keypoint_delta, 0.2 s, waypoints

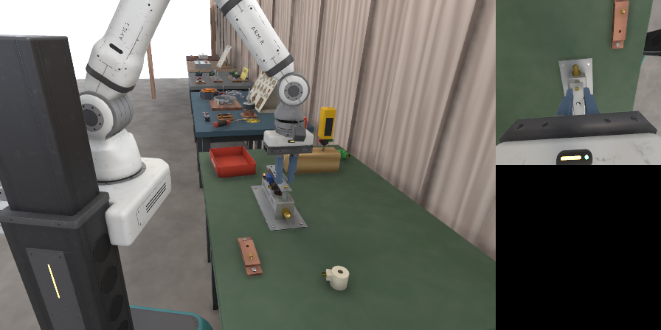R 101 339 683, -1 100 0, -98 -1 -20, 20. Base. Camera 1310, 1 41 91, 100 -2 0

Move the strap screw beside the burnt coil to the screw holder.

R501506499 B500500500
